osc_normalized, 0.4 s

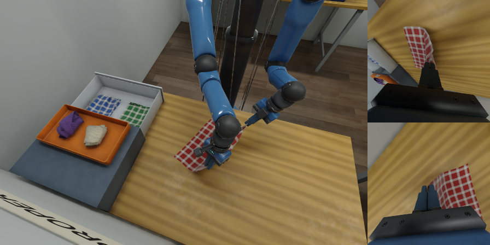R 653 44 184, 26 -11 -96, -52 -85 -4, 6. L 403 157 183, 22 -46 -86, 53 79 -29, 2. Base. Camera 909 60 885, -49 -22 -84, -35 94 -4

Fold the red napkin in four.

[0.050, 0.121, -0.162, 0.021, 0.057, 0.032, 0.90, 0.047, 0.117, -0.161, 0.117, -0.063, 0.052, 0.94, 0.000, 0.000, 0.000]
